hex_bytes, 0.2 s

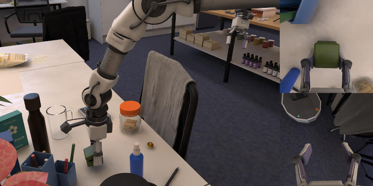R 486 390 1297, -21 84 -51, -97 -26 -2, 76. L -142 571 674, -9 100 -3, -31 0 95, 51. Camera 617, 0 46 89, 100 0 0

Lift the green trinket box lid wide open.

85588388876C8B38883557A78856BA7FB807896954
